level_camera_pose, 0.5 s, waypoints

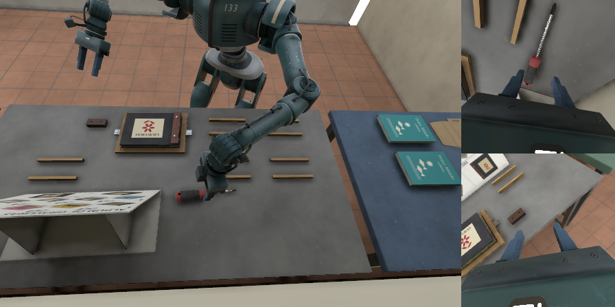R -495 584 698, -32 71 -63, -89 0 46, 60. L -33 636 260, -25 97 -7, 26 0 -96, 56. Base. Camera 1583, 6 85 52, 100 -7 0
R376646425468571437411500546060 L492659315475597493526500404056 B500500500

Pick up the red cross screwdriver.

L492659315475596493526500404056 B509517464
